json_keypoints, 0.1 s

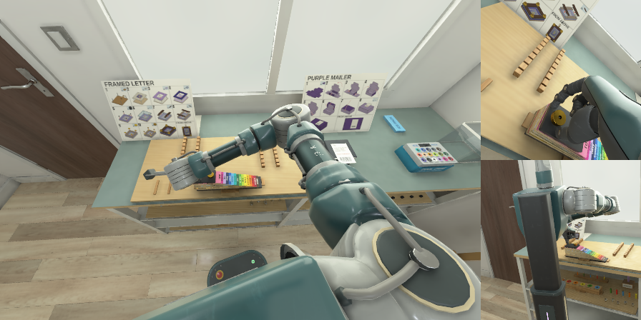R 473 48 895, 0 0 -100, 97 -26 0, 12, tips 2 28 125, 28 65 126, 7 45 69, -10 42 62, -21 40 56. Base. Head -18 56. Camera 121 -24 1467, 53 -17 -83, -31 -95 0
{"arm": {"points": [473.4, 47.8, 1015.1, 457.8, 51.9, 895.1, 488.6, 43.8, 895.1], "thumb": [1.6, 27.9, 124.9], "index": [27.8, 64.5, 125.5], "middle": [6.7, 45.1, 69.0], "ring": [-9.9, 42.3, 61.6], "little": [-21.1, 40.3, 56.1]}, "base": [0.0, 0.0, 0.000], "head": [-0.319, 0.977]}

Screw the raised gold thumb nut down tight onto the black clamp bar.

{"arm": {"points": [473.4, 47.8, 1015.1, 463.5, 50.3, 895.2, 482.8, 45.2, 895.1], "thumb": [1.6, 37.9, 123.9], "index": [27.8, 56.5, 124.5], "middle": [6.6, 45.0, 68.4], "ring": [-9.9, 42.2, 61.7], "little": [-20.8, 40.3, 56.2]}}
